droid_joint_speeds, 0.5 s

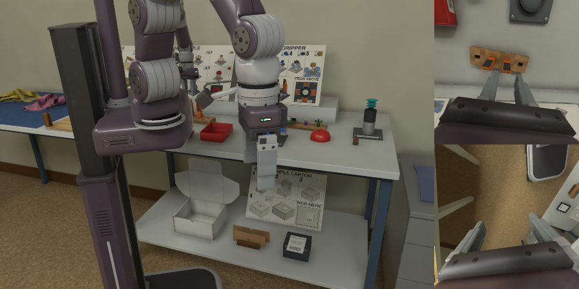R joints 60 14 13 108 0 45 -60, 237 -499 281, 0 0 -100, 0 100 0, 94. L joints 75 39 24 79 0 39 -23, 180 627 146, 0 0 -100, -79 61 0, 36. Torso joints 770. Base. Camera 102 -1018 557, 11 91 -39, 99 -14 -5

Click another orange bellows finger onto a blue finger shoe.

[0.00, 0.00, 0.00, 0.00, 0.00, 0.00, 0.00, 0.00, -0.01, 0.07, 0.03, -0.03, 0.00, -0.07, 0.02, 0.62, 0.000, 0.000, 0.000, 0.000]
